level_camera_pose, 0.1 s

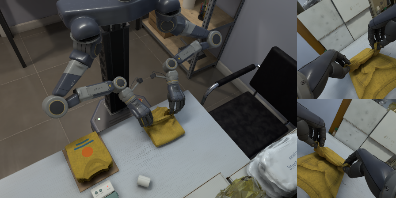R 71 997 598, 38 90 -23, 59 -43 -68, 0, tips 15 43 123, 20 57 126, 5 54 125, -13 49 122, -27 52 109. L 191 997 666, 1 89 -45, -29 43 85, 0, tips 17 -46 122, 26 -55 126, 4 -54 125, -13 -49 121, -28 -51 109. Base. Camera 1070, 6 80 59, 100 -7 0
R518749399538590477559457432000t500500500i500500500m500500500r500500500l500500500 L548749416501589455471543585000t500500500i500500500m500500500r500500500l500500500 B500500500

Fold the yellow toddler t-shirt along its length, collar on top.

R519744397534592483563464431000t504528486i500479491m500493496 L549744414498592462472536589000t503474486i493517492m500507496
